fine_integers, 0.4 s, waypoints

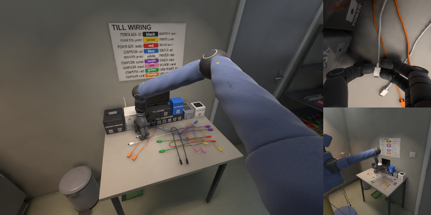R 857 -81 805, -6 12 -99, -91 -42 0, 12, tips 0 -17 159, 15 16 160, -15 17 160. Base. Head -17 32. Camera 144 -30 1495, 81 -25 -54, -29 -96 0
85666,-8092,80492,-25856,16573,1711,1158,0,-1748,15883,1517,1629,15982,-1517,1689,16048,0,0,0,-2960,5608

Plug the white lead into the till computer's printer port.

85680,-8085,80455,-25851,16567,1712,1127,0,-2022,15854,1517,867,15995,-1517,1786,16053,-2,-7,0,-2958,5609
